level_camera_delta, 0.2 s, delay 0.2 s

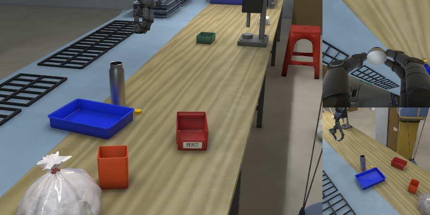R -113 524 2316, -29 94 -17, 48 -1 -88, 47, tips 0 -35 176, 15 34 177, -15 35 178. Camera 770, 0 38 92, 100 1 0

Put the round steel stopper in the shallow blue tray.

R498489498499501502485t500514497i500490498m500487497
